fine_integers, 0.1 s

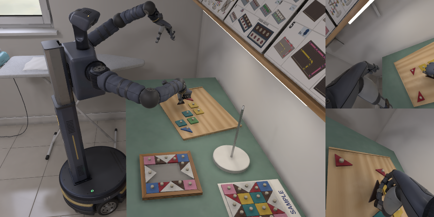R 553 -299 872, 5 3 -100, 82 57 5, 2, tips 17 34 106, 18 58 108, 7 44 63, -10 42 56, -22 41 51. L 539 -91 1218, 0 0 -100, -100 0 0, 96, tips 15 12 123, 21 -106 124, 4 -106 125, -13 -107 122, -28 -104 102. Base. Camera -251 -1422 1740, 42 72 -56, 87 -49 2
55291,-29945,87231,14448,27580,700,245,1739,3353,10624,1835,5770,10785,670,4428,6328,-972,4169,5644,-2182,4121,5130,53869,-9075,121781,22221,-22199,-7,9600,1506,1198,12309,2108,-10568,12423,399,-10622,12529,-1253,-10687,12155,-2814,-10439,10221,0,0,0

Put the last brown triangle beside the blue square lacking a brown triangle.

51448,-33843,87208,14717,27506,601,0,1768,3851,10384,1934,5097,10448,671,4431,6314,-1073,4359,5551,-2179,4211,5039,53838,-9071,121776,22235,-22202,1,9600,1506,1197,12309,2108,-10568,12423,399,-10622,12529,-1253,-10687,12155,-2814,-10439,10221,1,1,0
